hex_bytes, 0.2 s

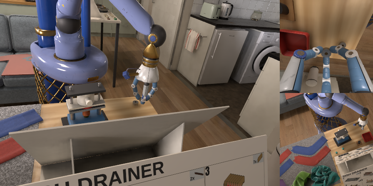R 64 411 644, -3 100 1, 2 -1 100, 20, tips 0 -18 147, 16 9 147, -15 8 146. Base. Camera 1285, 6 52 85, 99 -12 0

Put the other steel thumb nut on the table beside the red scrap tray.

7B18259D1815805860F7A800800800800800800800800800800800800
